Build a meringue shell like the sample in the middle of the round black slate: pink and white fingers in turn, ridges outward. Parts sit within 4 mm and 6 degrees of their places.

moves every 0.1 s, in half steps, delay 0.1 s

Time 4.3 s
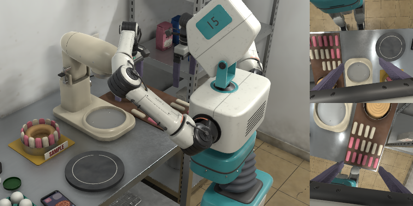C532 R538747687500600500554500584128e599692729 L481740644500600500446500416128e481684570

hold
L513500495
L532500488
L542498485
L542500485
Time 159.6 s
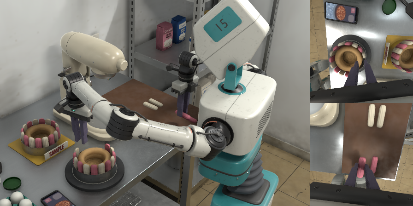C532 R536784676495600493572508569024e585736736 L442769604507599509418500557020e482705536

R436484432468558511500e476500490 L563490525528568495500
R435486430466558508500e477504492 L565488525532566497500
R435486430464558507500 L563488525534566499500
R435488428460558504500 L562488524535566500500
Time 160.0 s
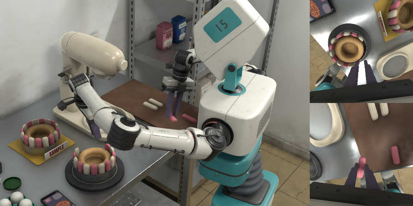C532 R523781663483596477591524533024e580736735 L454766608517596523451488586020e483708530

R435488430460556502500 L562486524536564504500
R435486430458554498500 L563484525540564507500
R435484430455552497500 L562486524541562509500
R436484432454550494500 L562486524543558510500
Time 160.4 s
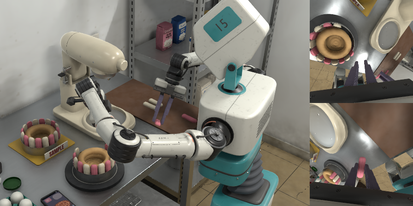C532 R509778647469586460595527484024e574741731 L468763614529588537498462592020e484714523

R436484432453548492500 L562486524545556513500
R440482436457540492500 L554486520540548513500
R449476446465530493500 L539490514531536511500
R460472456477518497500 L524494510520522507500
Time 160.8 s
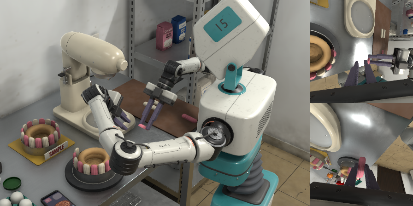C532 R494773631456571445582506443024e565749725 L483760619540577550541436565020e486721517

R473470466488508498500
R479470476496504500500 L503498501502502499500
R484474483 L500500500
R490484487
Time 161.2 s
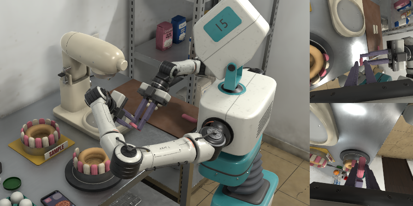C532 R487767624454567442578500437024e559747720 L485759620542574552547433558020e486722517

R495492493
hold
hold
hold
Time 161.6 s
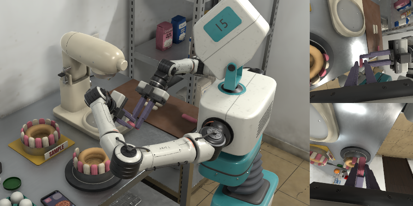C532 R486765623454567442578500437024e558747720 L485760620542574552546433558020e486722517

L500500500500500500492
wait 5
R500500500500500500504
hold
hold
hold
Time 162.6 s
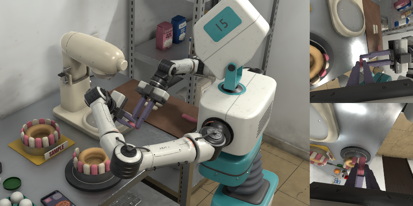C532 R487765623454567442578500437024e558747720 L485760620542574552547433558012e486722517

hold
hold
R506492508
R516476523
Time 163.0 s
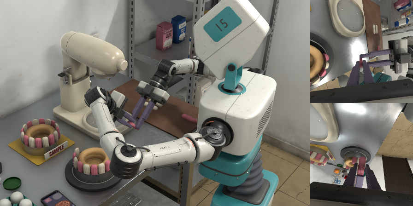C532 R487765623454567442578500437028e558746720 L485760620542574552546433558012e486722517

R523476549510492504500 L495500498496496500500
R523492575527478506500 L483500496488488497500
R519508592536468508500 L468500492478476494500
R514520599541460511500 L454502489468466492500e493472525
